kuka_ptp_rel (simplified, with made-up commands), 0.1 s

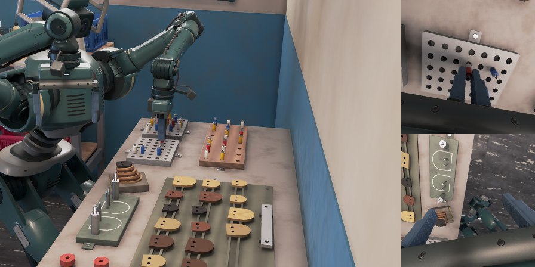R joints 151 60 -122 86 -63 114 -112, 397 -398 247, 0 0 -100, -71 -71 0, 110. L joints 128 23 -114 113 122 -72 100, 361 58 65, -1 0 -100, 39 -92 -1, 10. Torso joints 257. Base. Camera 1211 -1290 640, -44 83 -33, 88 48 4

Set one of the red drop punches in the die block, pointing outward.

L: PTP_REL {A1 -0.07, A2 -0.04, A3 -0.04, A4 -0.02, A5 -0.07, A6 0.06, A7 0.02}
L: GRIP(7.0)
